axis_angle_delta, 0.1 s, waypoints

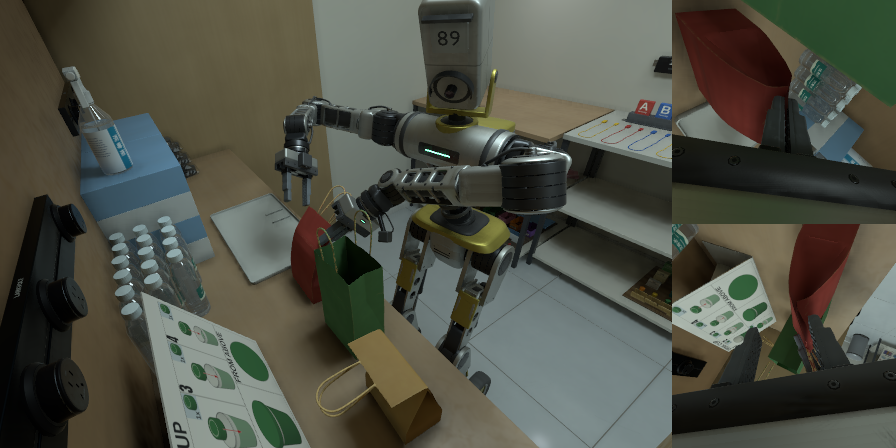R 415 -210 1122, 52 54 -66, -81 7 -58, 50. L 441 -72 1075, 64 -49 -60, 63 -11 77, 2. Base. Camera 818 458 1574, -50 -64 -57, -74 66 -9

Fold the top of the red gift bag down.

right position: 4.4 0.5 2.0; rotation: -0.46 0.85 -0.27 25.1
left position: 0.0 0.0 -0.1; rotation: -0.10 0.92 0.39 0.4; gripper: 0.0
base: 0.0 0.0 0.0
